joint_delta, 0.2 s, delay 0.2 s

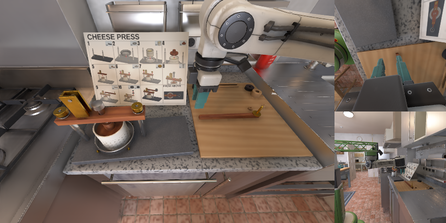R joints 53 94 -81 124 98 -95 -7, 780 5 136, 0 0 -100, 98 -19 0, 30. Torso joints 359. Base. Head -14 48. Camera 519 176 410, 65 -16 -74, -24 -97 0

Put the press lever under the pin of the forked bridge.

R602452449495431513392500 T498 B500500500
